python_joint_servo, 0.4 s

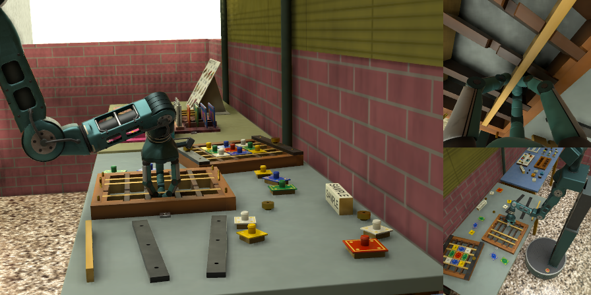R joints -7 10 98 43 -98 108, 434 126 29, 1 6 -100, -2 -100 -6, 5, tips 0 -21 151, 5 3 151, -5 3 152. Torso joints 702. Base. Camera 335 -1408 438, 16 97 -19, 99 -17 -3
arm.servo_j([-0.118, 0.177, 1.711, 0.756, -1.703, 1.884])
arm.gripper.move(0.005)
arm.move_thumb(0.000, -0.021, 0.151)
arm.move_index(0.005, 0.003, 0.151)
arm.move_middle(-0.005, 0.003, 0.152)
torso.move(0.702)
base.move(0.000, 0.000, 0.000)

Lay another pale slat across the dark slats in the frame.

arm.servo_j([-0.119, 0.175, 1.716, 0.753, -1.707, 1.890])
arm.gripper.move(0.007)
arm.move_thumb(0.000, -0.022, 0.152)
arm.move_index(0.006, 0.003, 0.151)
arm.move_middle(-0.006, 0.003, 0.152)
